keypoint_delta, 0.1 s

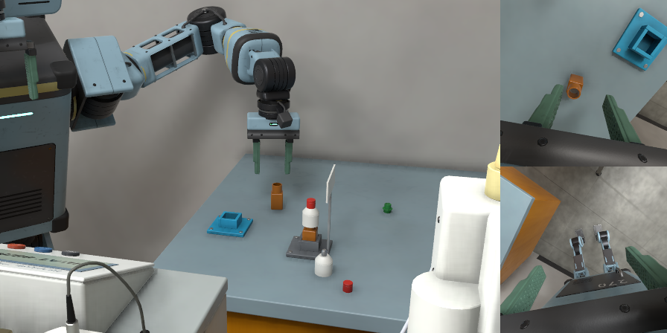R -415 225 969, 0 100 0, -84 0 -54, 110. L 46 457 1262, -1 100 0, -100 -1 -1, 55. Base. Camera 561, 0 34 94, 100 1 0

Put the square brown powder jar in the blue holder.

R500500500 L510518513502501504502499496 B500500500
